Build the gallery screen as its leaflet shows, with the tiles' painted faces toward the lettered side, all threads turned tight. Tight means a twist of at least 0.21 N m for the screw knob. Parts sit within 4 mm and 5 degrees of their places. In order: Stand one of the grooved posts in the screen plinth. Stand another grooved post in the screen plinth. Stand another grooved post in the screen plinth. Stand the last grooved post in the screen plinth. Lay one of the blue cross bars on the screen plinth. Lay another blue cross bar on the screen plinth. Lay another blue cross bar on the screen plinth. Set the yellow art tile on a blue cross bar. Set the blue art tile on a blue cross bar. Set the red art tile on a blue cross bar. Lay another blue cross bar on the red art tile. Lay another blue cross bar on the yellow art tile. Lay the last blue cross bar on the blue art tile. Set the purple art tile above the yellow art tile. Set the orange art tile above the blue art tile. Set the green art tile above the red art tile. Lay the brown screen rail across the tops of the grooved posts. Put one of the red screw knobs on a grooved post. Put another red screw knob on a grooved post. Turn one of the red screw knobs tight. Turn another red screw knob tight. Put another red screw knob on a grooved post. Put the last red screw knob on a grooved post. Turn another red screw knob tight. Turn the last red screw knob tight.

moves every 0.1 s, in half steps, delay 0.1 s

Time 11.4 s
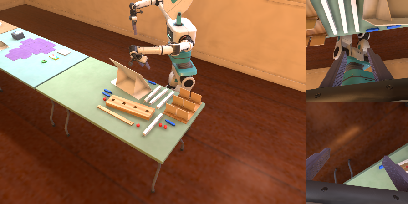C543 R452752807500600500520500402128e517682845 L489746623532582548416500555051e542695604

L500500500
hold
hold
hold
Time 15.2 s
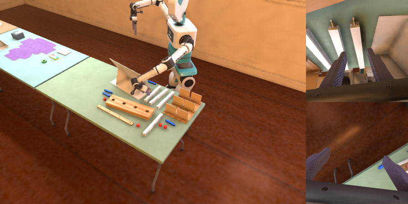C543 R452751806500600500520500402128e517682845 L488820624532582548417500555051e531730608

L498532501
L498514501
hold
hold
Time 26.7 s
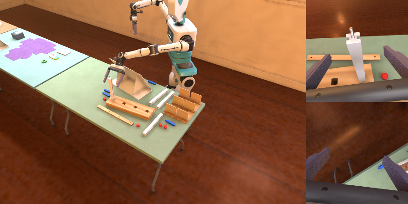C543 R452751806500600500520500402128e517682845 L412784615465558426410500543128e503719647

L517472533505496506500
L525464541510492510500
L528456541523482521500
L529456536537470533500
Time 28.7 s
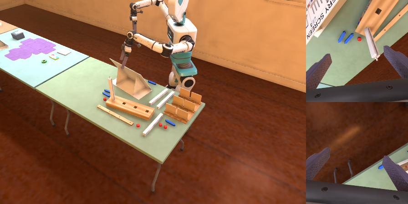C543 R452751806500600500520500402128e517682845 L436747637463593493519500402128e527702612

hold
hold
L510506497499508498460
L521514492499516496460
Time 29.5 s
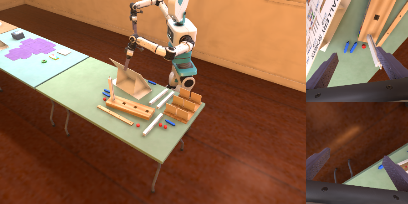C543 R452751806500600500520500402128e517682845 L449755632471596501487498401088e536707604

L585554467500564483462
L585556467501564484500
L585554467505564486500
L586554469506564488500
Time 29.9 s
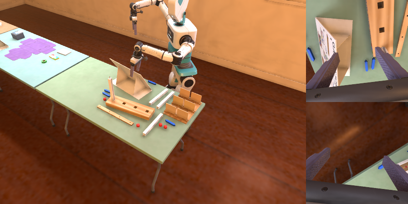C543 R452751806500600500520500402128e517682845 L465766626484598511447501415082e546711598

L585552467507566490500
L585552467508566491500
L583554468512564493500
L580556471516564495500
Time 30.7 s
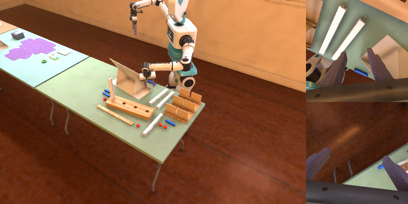C543 R452751806500600500520500402128e517682845 L497793614514593533401516499050e563721593

L507598502525560504500
L505598504526558505500
L505588504526552505500
L504576502525544507500
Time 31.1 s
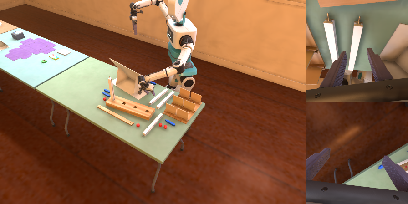C543 R452751806500600500520500402128e517682845 L499814615529586542411509544050e551730597

L502554499516532505500
L502532499508520504500
hold
L500502500501502502500
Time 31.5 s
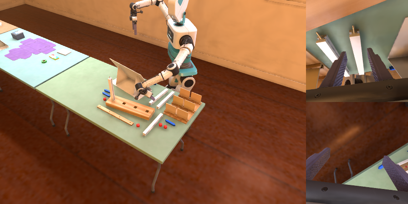C543 R452751806500600500520500402128e517682845 L500825615536582545422500563050e542739603

L499500498
hold
L500502503
L506514508
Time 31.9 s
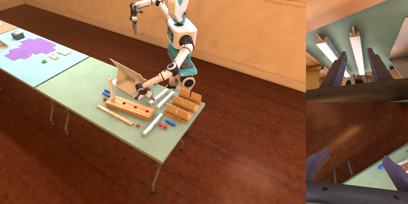C543 R452751806500600500520500402128e517682845 L500825615536582545422499563050e542739603

L512528513
L518542521
L520550527e508512501
L518542521
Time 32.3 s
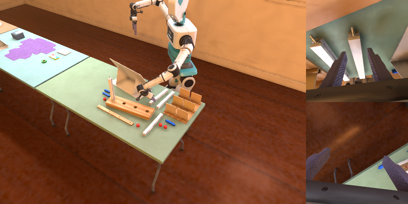C543 R452751806500600500520500402128e517682845 L503832619536582545422500563050e543741603

L512528516
L506514508
L501504502
hold
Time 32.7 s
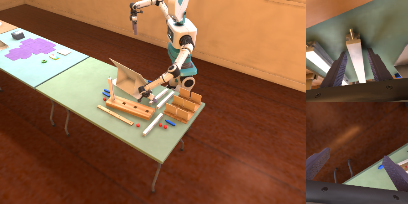C543 R452751806500600500520500402128e517682845 L505837622536582545422500563050e544743603

hold
L500500500499500498460
L500500500499500498460
L500500500500500500460
hold
L500500500500500500471
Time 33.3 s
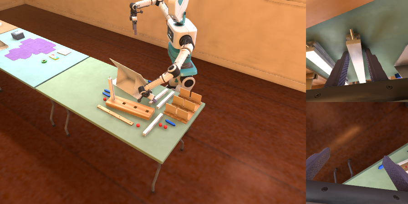C543 R452751807500600500520500402128e517682845 L505837622536582545422500563029e544743603

hold
hold
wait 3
L500490500
L497478500498500501500
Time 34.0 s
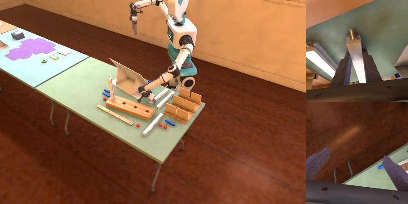C543 R452751806500600500520500402128e517682845 L505837622536582544422500563026e544743603

L489460498495500504500
L478444494489498506500
L459432488477498509500
L441426484468498514500
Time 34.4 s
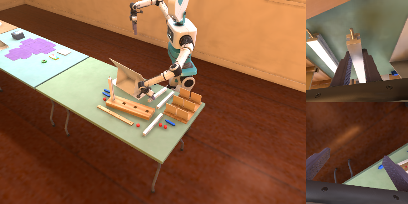C543 R452751806500600500520500402128e517682845 L501827620533586538422502562026e547738600

L429424481461496518500
L421426477458494521500e484452499
L418426476457494522500
L416424477457496522500
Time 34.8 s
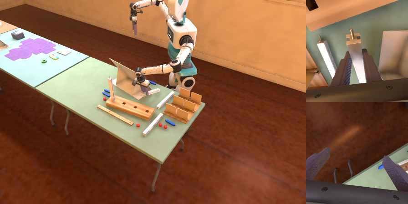C543 R452751806500600500520500402128e517682845 L485811616518598510419509558026e546728599

L416422477456496525500
L416420477457496526500
L419420478457496526500
L419420478459494528500e459468525
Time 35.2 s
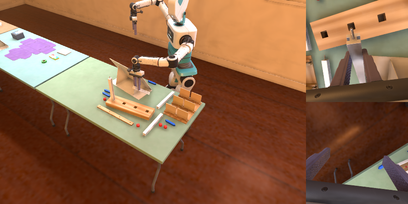C543 R452751806500600500520500402128e517682845 L464791610496596473415511551026e537719603

L416418477459496528500e463466527
L419418478459496528500e463468530
L425428479460496530500
L430442482461498528500
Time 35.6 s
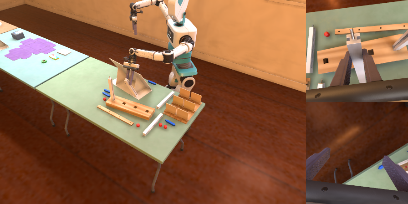C543 R452751807500600500520500402128e517682845 L448775606480583447411507545026e530713608

L447474485465498526500
L464500489471500524500
L484518495479500518500
L496520498487500509500
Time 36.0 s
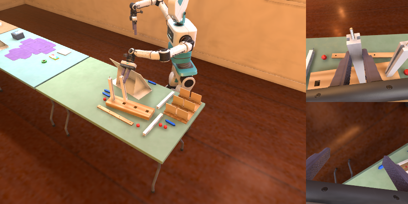C543 R452752807500600500520500402128e517682845 L438771602467562429410501543026e524714613

L500514500495500504500
L500504500498500501500
hold
hold
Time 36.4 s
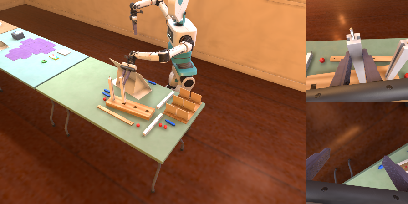C543 R452751806500600500520500402128e517682845 L438773602465558426410500543026e523716614

hold
L499508498
L496514495
L498518497
L499516498
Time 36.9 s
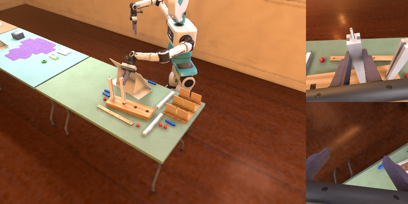C543 R452751806500600500520500402128e517682845 L437776602465558426410500543026e523717614

L500514500
L500512500
hold
hold
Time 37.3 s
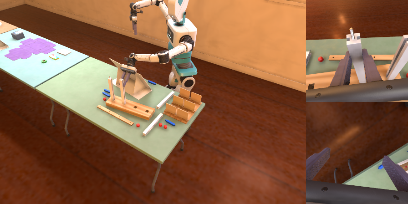C543 R452751806500600500520500402128e517682845 L437779602465558426410500543026e523718614

hold
hold
L500512500
L500524500
L500528500
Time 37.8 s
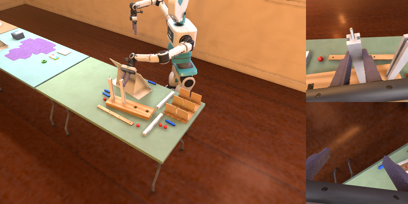C543 R452751806500600500520500402128e517682845 L437781602465558426410500543026e522720615

L501524502
L501514502
L500504500
hold
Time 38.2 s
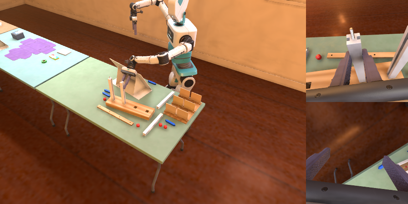C543 R452751806500600500520500402128e517682845 L437785602465557426410500543026e522722615

hold
L500502500500500500525
hold
hold
hold
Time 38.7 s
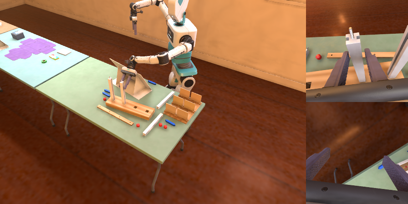C543 R452751806500600500520500402128e517682845 L437785602465558426410500543049e522722615

hold
hold
L502496503
L506490511
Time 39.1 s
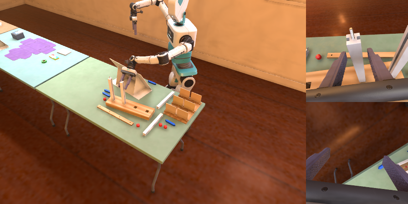C543 R452751806500600500520500402128e517682845 L437785602465557426410500543051e522722615

L514484522502500499500
L525478534505500496500
Re500498500 L539484536510500493500e512480489
L555504527519500486500e527484475
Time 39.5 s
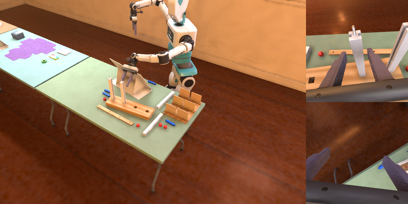C543 R452751807500600500520500402128e517682845 L442781608465560428410500544051e523720614

Re499498498 L568526512529500479500e542492462
L579548496538500474500e557502453
Re502496499 L584560490543502471500e568506450
L588564488545502470500
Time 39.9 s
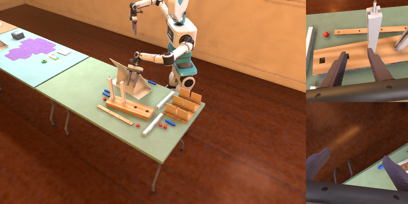C543 R452751806500600500520500402128e517681845 L457788609477580445411505545051e532718606

L586560489545502470500
L587558490546504471500
L589558489545504474500
L589556489545504474500
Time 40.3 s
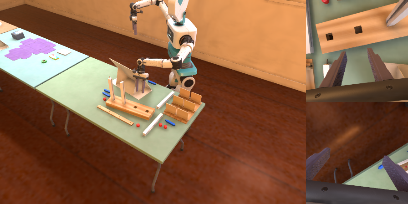C543 R452751807500600500520500402128e517681844 L477801607496597476413508549051e547721598

L587554490547504473500
L586554492547504473500
L587552490547504476500
L587550490547504476500
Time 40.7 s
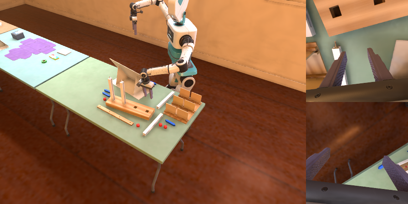C543 R452751806500600500520500402128e517681844 L496814605515598511417507555051e557725594

L583544491543504478500
L572538494540504480500e490526507
L555530494532504486500e482522509
L535518497520502490500
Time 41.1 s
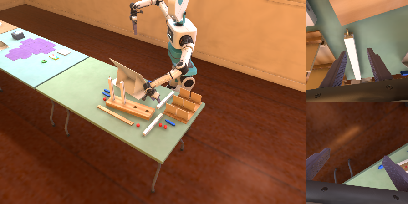C543 R452752806500600500520500402128e517681844 L513823603530586541418501558051e558731595

L519510499511502494500
hold
hold
L500500500
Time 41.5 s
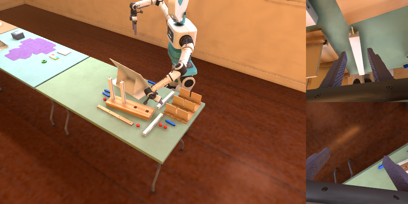C543 R452751806500600500520500402128e517681844 L517825602533582547419499559051e555734596

hold
L504508502
L510520510
L514534519499500498500
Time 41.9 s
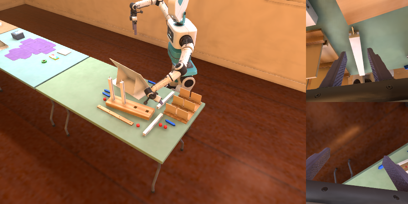C543 R452751806500600500520500402128e517681844 L518827603533582547419499559051e556734596

L519546526
L519546526
L514536519
L508520511
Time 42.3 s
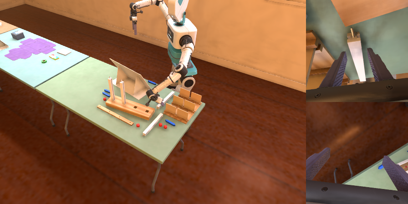C543 R452751806500600500520500402128e517681844 L521835608534582546419501559051e557737596

hold
L500502500
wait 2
L500498500500500500460
L500498500500500500460
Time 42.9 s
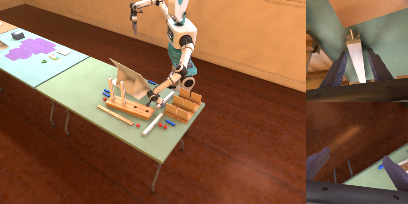C543 R452751806500600500520500402128e517681844 L522837609534582546419500559051e557738596

L500500500498500501460
hold
L500500500500500500460
hold
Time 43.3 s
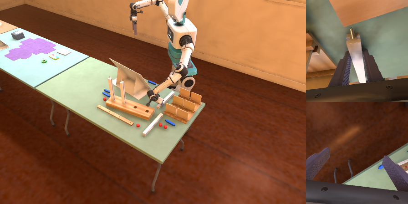C543 R452751806500600500520500402128e517681844 L522837609534582546419500559026e558738596

hold
hold
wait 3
L500490500
L499478498
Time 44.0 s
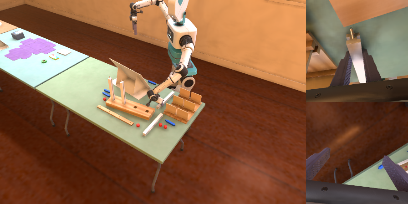C543 R452751806500600500520500402128e517681844 L522836609534582546419500559026e558737596

L490462497495498504500
L481446494489498506500
L464432489479498508500
L451426484469498513500
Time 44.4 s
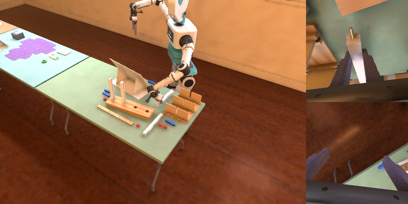C543 R452751806500600500520500402128e517681844 L519827608531586540419502558026e562733594

L437426479461498518500e518454491
L431426477458496521500e506462495
L428424476457496522500
L428424476457496522500
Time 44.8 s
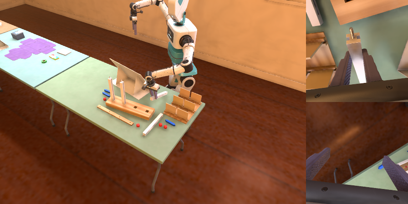C543 R452751806500600500520500402128e517681844 L505811603516598512417507555026e566724592

L428422476456496525500
L428420476456496525500
L428420476458496524500
L426418477459496525500
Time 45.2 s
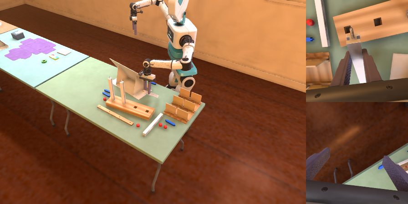C543 R452751806500600500520500402128e517681844 L487791597495596474413509549026e562719593

L426416477457496526500
L429418478457498526500
L435430479459498528500e464486512
L441446481459498528500e468488511
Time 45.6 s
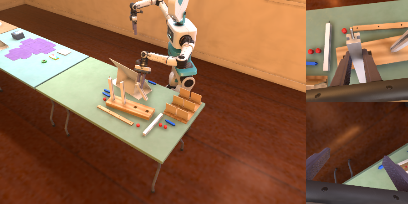C543 R452751806500600500520500402128e517681844 L471774592477580445411505545026e553716595

L457474485462498526500
L470500490468498524500
L485516493477500517500
L495520496487500509500
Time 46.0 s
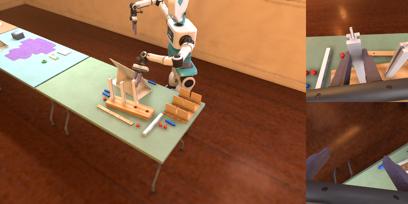C543 R452751806500600500520500402128e517682844 L464771590467561428409501543026e549717597

L499512498495500504500
hold
hold
hold
hold
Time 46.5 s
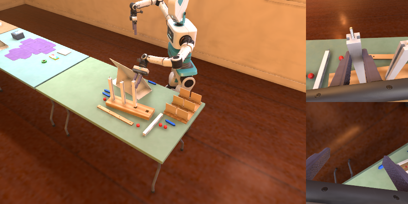C543 R452751806500600500520500402128e517682844 L464773589465557426410500543026e548719597

L500508500
L500516500497500500500
L500518500
L500516500
L501514502
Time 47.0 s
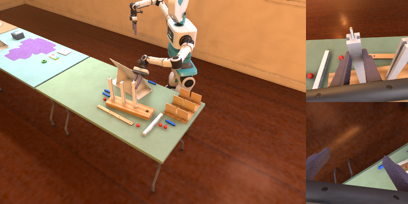C543 R452751806500600500520500402128e517682844 L464777589465556425410501543026e547720598

L501512502
L500508500
hold
hold
